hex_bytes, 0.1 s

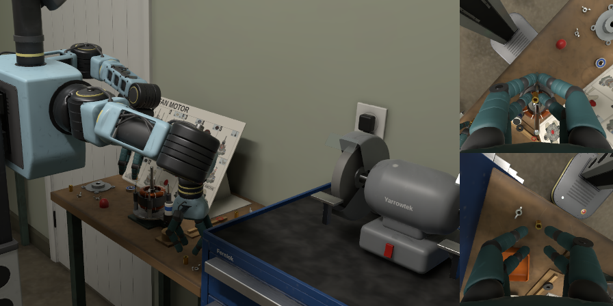R -74 662 1242, 0 100 0, -96 0 29, 24, tips 19 -20 131, 19 20 131, -19 20 131, -19 -19 131. L -259 562 1471, -21 98 0, 3 1 100, 0, tips 19 10 130, 19 -6 129, -19 -13 131, -19 10 131. Base. Camera 705, 1 32 95, 100 -3 0

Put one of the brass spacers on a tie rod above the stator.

800800800800800800C988008008008008008008008008008008008007F680982F7F28017FDFFF8007EE7F98008187F88008137F98007EE7F3800800800
